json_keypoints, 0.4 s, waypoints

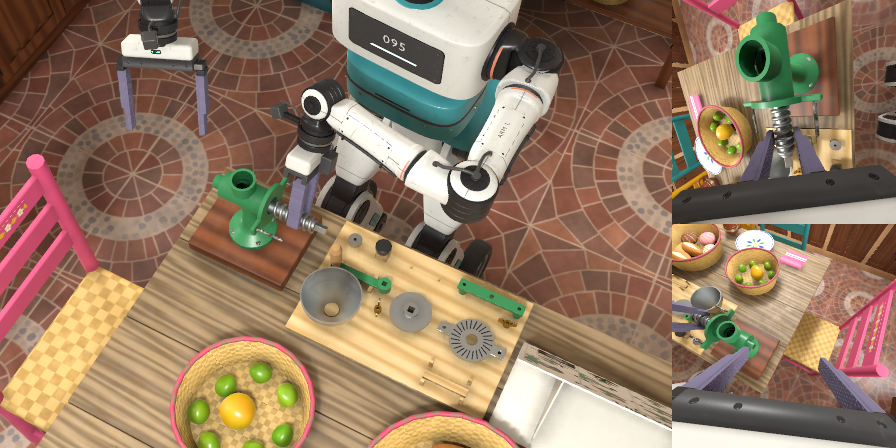R 477 -293 279, 43 25 -87, 44 -90 -5, 128. L 455 -14 169, 43 5 -90, -90 -10 -43, 35. Base. Camera 1127 524 1664, -41 -27 -87, -55 84 -1
{"right": {"points": [425.8, -323.2, 383.4, 444.7, -226.3, 282.8, 509.3, -359.2, 275.6]}, "left": {"points": [403.7, -19.5, 276.9, 430.4, -16.5, 156.8, 479.4, -11.0, 180.3]}, "base": [0.0, 0.0, 0.000]}

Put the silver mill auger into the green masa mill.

{"right": {"points": [425.6, -323.1, 383.6, 444.5, -226.0, 283.0, 509.1, -359.0, 275.8]}, "left": {"points": [403.0, -23.5, 279.4, 434.6, -20.5, 161.5, 474.5, -15.9, 180.7]}, "base": [-0.1, 0.0, 0.000]}
